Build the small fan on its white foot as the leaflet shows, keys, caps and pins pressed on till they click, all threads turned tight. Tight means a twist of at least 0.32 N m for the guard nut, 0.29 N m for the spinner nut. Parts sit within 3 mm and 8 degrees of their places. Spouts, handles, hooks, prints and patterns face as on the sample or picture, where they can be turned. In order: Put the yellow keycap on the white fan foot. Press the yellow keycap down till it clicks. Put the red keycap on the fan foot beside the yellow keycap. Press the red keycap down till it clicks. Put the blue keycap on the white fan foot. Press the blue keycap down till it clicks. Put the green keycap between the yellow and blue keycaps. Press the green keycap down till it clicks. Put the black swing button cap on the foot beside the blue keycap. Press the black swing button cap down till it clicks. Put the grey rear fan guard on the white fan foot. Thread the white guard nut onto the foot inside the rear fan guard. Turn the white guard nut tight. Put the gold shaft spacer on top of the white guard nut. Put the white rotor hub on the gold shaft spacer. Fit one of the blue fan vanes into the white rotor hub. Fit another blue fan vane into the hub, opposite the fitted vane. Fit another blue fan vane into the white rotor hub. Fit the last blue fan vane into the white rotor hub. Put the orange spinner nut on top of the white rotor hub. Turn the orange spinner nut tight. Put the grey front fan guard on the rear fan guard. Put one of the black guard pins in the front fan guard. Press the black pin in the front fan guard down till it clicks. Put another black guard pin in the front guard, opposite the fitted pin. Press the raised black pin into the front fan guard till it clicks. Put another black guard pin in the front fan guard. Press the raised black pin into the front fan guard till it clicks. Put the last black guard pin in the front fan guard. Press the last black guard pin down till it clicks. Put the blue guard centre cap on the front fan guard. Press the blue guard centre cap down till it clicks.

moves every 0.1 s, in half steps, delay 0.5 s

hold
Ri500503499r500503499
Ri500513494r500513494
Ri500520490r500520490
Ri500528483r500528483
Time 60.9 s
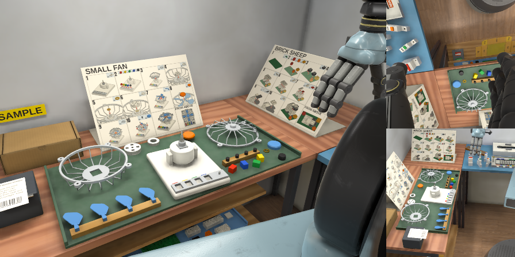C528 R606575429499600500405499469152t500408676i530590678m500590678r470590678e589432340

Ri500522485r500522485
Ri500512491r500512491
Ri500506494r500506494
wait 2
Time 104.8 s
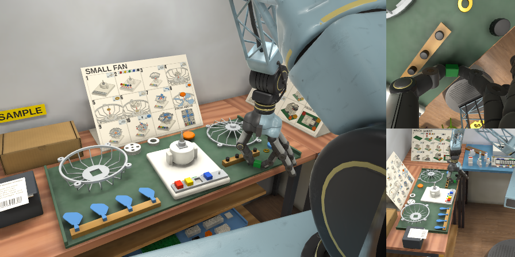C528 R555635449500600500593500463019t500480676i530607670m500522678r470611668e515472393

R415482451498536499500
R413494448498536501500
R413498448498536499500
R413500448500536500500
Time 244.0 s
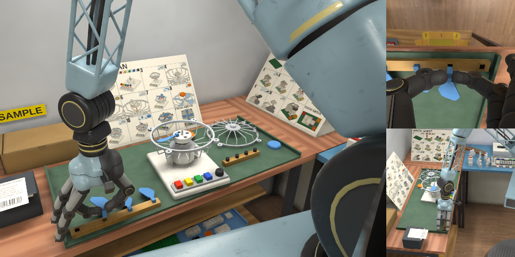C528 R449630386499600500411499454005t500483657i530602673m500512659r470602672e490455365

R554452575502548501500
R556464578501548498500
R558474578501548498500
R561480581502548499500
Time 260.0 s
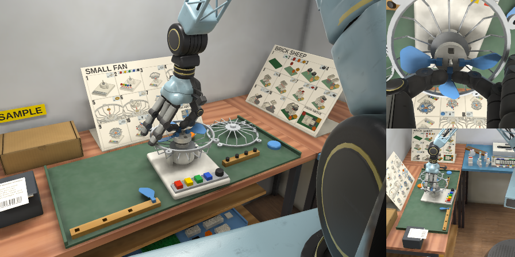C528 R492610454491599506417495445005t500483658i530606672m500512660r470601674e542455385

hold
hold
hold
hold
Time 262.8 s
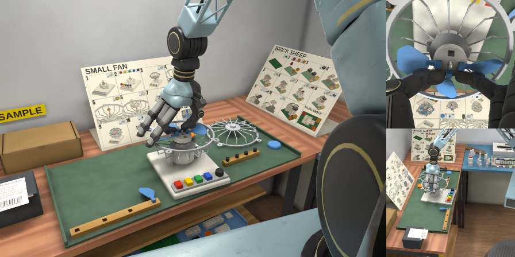C528 R492612454491599506417495445017t500478658i530616665m500518661r470614665e542456386

R500496500
R500486500i500503497r500502498
R499474498t500499500m500501500r500501499
R499460491t500499500
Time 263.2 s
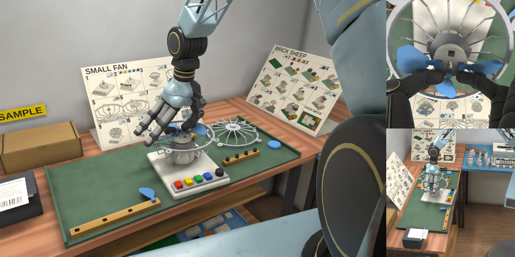C528 R492612454491599506417495445018t500477658i530620661m500519660r470622660e542456386

R495454482t500501500
R487462454499500498500t500501500
R477476426497502497500
R472492408497502497500
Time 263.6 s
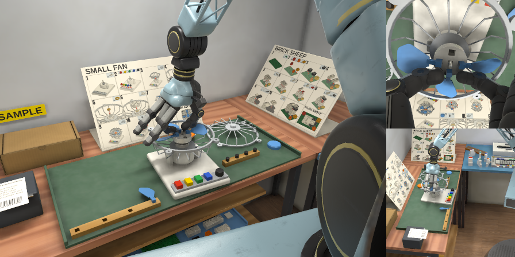C528 R492611454491599506417495445018t500477658i530621660m500519660r470625657e542456386

R472502406497502497500
R472512406497502497500
R472518406497502497500
R474526408495502496500
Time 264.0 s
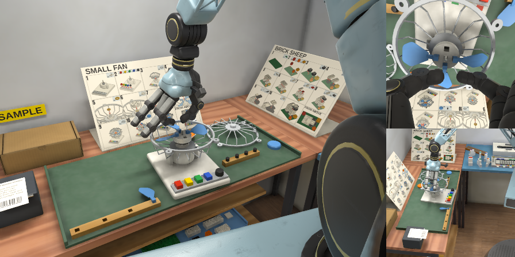C528 R491603450491599506417496445019t500478658i530622659m500520660r470625657e542450380

R475534411495502496500
R477550420495502496500
R478560428497502497500
R483570445497502497500
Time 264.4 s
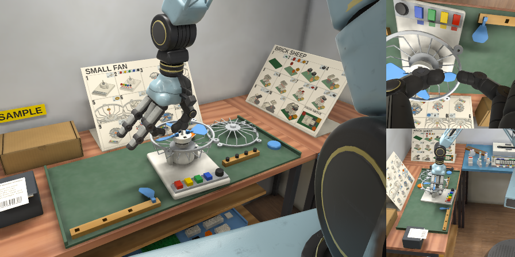C528 R485603430493600504416496446019t500478658i530622659m500520660r470625657e536443371

R487570460497502497500
R492566477
R497552489
R499536496500500500500
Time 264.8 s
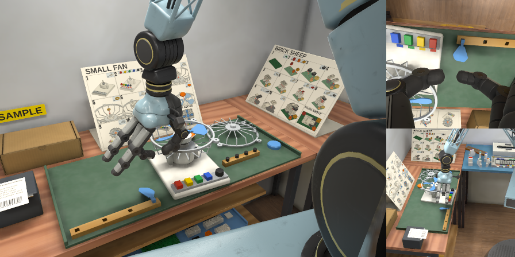C528 R479610412496600502415497448019t500478658i530622659m500520660r470625657e526442368

R501522498
hold
hold
hold
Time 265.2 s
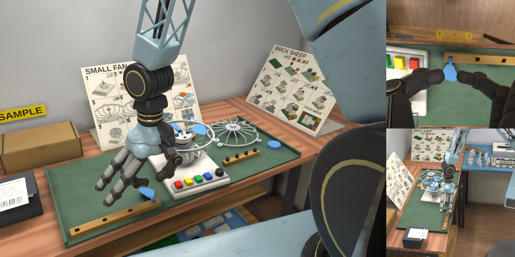C528 R477624403498600500414498449019t500478658i530622659m500520660r470625657e515449373

hold
R500512500498502499500
R500522500
R500534500
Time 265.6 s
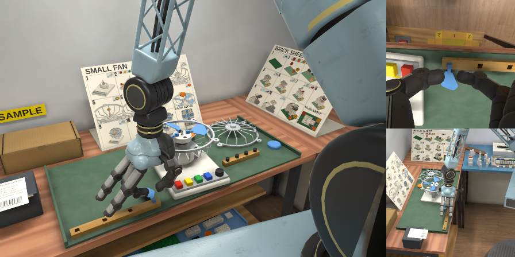C528 R476630402498600500414498449019t500478658i530622659m500520660r470625657e512452375

R500536500
R500528500501502498500
R499516502
hold
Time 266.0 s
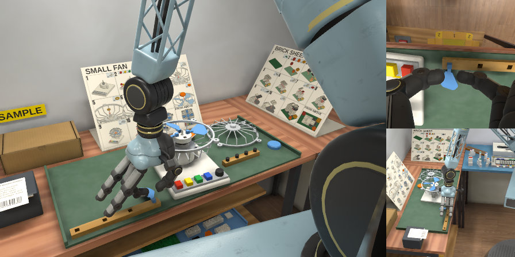C528 R476630402498600499414498449019t500478658i530622659m500520660r470625657e511453376

R501502498
Rt500501501i500502498m500499501
Rt500504501m500496501
hold
